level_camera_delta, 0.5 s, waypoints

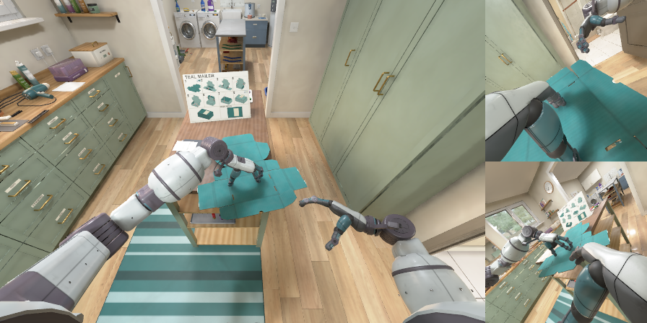R 265 633 276, -90 35 -27, -29 1 96, 119, tips 22 -29 143, 30 144 144, 6 146 145. L 12 677 504, 2 100 2, -98 3 -19, 119, tips 21 14 152, 29 -124 155, 6 -132 153. Base. Head 0 47. Camera 1546, 0 73 68, 100 0 0

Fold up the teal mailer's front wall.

R429579482499499501500t500501500i501502500m500500500 L499511499498501503499t500500500i501493498m500503502 B500500500
